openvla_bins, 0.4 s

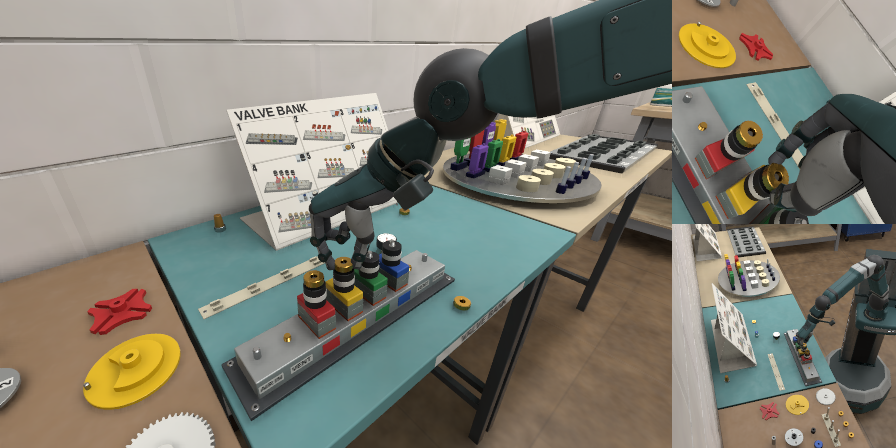R 7 50 418, 2 88 47, -87 -22 44, 6, tips 3 31 124, 20 59 125, 7 45 70. Base. Camera 360, -2 -88 -47

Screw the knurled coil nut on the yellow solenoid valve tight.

128 128 128 128 128 128 38 127 114 130 125 141 130 128 128 128 128 128 128
